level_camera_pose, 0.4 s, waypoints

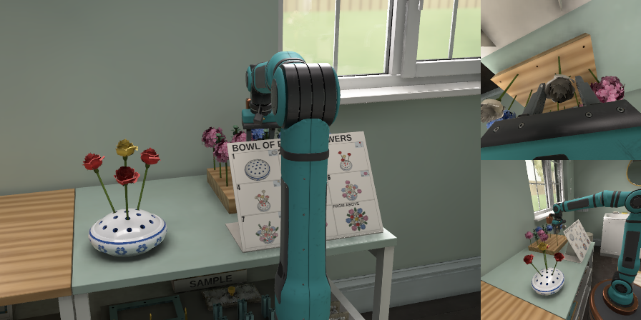R 55 458 1575, -2 98 20, -99 0 -11, 56. Base. Camera 1423, 0 30 95, 100 1 0
R514614644498598520401500489056 B500500500

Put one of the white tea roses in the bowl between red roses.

R513600643498598520401500489053
